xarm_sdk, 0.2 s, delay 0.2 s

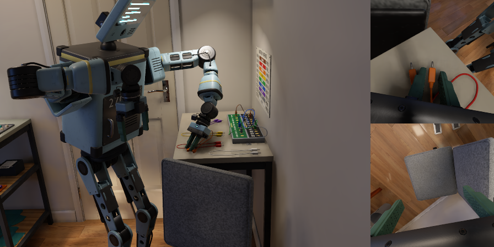R 377 -264 247, 0 0 -100, 1 100 0, 110. L 333 158 16, -23 -61 -75, -93 36 0, 24. Base. Camera 1125 -1091 637, -51 80 -32, 85 52 -6
right.set_servo_cartesian([376.6, -264.4, 246.8, 179.9, 0.1, 179.5])
right.set_gripper_position(850)
left.set_servo_cartesian([333.1, 158.3, 15.6, -179.9, -41.1, -111.0])
left.set_gripper_position(182)
base.move(0.0, 0.0, 0.0)

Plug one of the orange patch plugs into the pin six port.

right.set_servo_cartesian([376.9, -264.0, 246.8, 179.9, 0.1, 179.5])
left.set_servo_cartesian([333.7, 159.6, 13.7, -179.3, -40.7, -111.4])
left.set_gripper_position(0)
base.move(0.0, 0.1, 0.0)
